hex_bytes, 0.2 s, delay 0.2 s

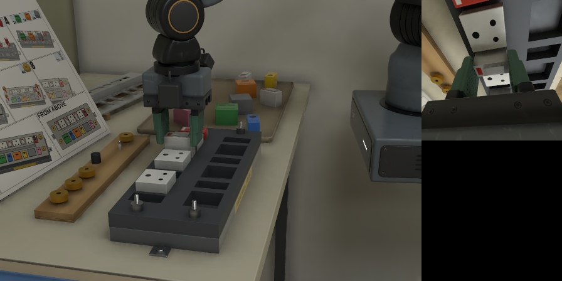R -53 306 849, 1 100 0, 97 -1 -23, 44. Base. Camera 381, 0 35 94, 100 1 0

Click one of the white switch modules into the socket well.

800800800800800800600800800800
